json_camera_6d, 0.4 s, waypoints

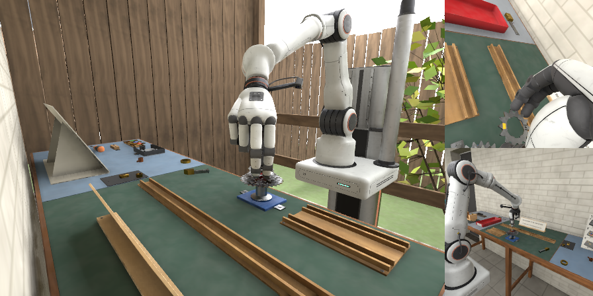R 95 43 598, -1 98 18, -17 18 -97, 55, tips 21 29 176, 33 104 178, 9 105 178, -15 60 82, -31 59 74. Base. Camera 302, -2 -97 -22
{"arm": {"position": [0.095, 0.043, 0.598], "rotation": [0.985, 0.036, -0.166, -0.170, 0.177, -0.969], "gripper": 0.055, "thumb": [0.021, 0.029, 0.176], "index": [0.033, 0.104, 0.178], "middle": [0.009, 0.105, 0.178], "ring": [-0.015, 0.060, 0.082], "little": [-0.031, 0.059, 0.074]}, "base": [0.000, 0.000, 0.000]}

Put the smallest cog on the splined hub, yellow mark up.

{"arm": {"position": [0.106, 0.032, 0.670], "rotation": [0.983, -0.057, 0.175, 0.183, 0.181, -0.966], "gripper": 0.040, "thumb": [0.022, 0.034, 0.176], "index": [0.034, 0.102, 0.177], "middle": [0.009, 0.102, 0.177], "ring": [-0.015, 0.060, 0.081], "little": [-0.030, 0.059, 0.074]}, "base": [0.000, 0.000, 0.000]}
